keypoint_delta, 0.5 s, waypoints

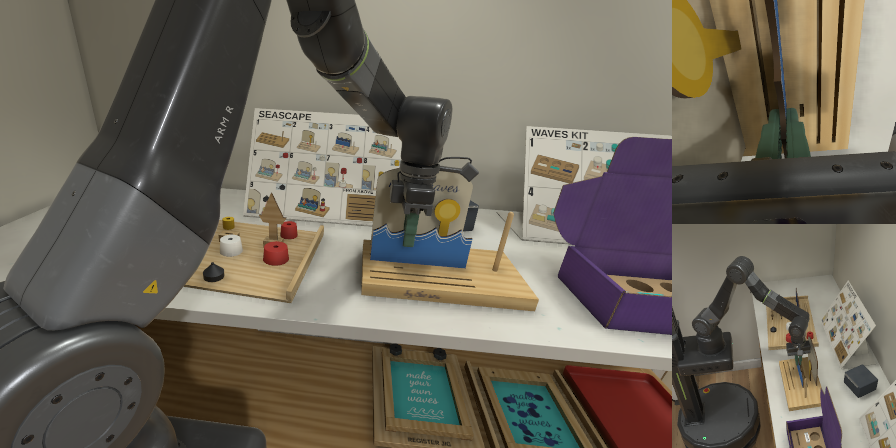R 158 296 597, 0 100 0, -9 0 -100, 5. Base. Camera 377, 2 41 91, 100 -5 0

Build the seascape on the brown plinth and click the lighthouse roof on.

R500512499499500498500500507 B500500500
